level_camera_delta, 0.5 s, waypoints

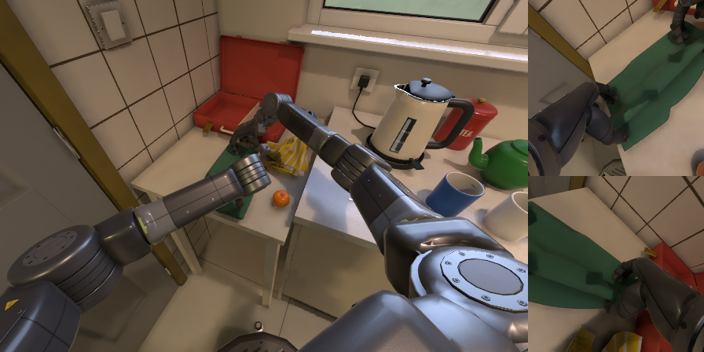R -55 507 606, 1 100 -1, -95 2 31, 47, tips 15 16 124, 24 78 125, 6 78 125, -10 40 66, -21 39 60. L -96 505 381, 7 99 11, 90 -1 -44, 65, tips 14 -7 124, 24 -87 126, 7 -86 125, -10 -40 66, -21 -39 59. Base. Head -30 44. Camera 1376, 2 72 69, 100 -2 0

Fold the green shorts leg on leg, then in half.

R501497499494503481501t500500500i500500500m500500500l500500500 L505497501489500482501t500500500i500500500m500499500r500500500l500500500
